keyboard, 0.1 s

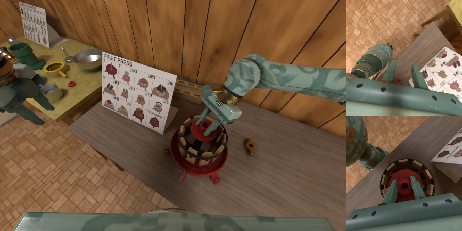R 103 402 256, -41 89 -22, -48 0 88, 35. L -364 308 240, -1 100 1, 2 -1 100, 40. Base. Camera 629, 0 80 60, 100 0 0

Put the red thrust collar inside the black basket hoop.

R> f12 x10
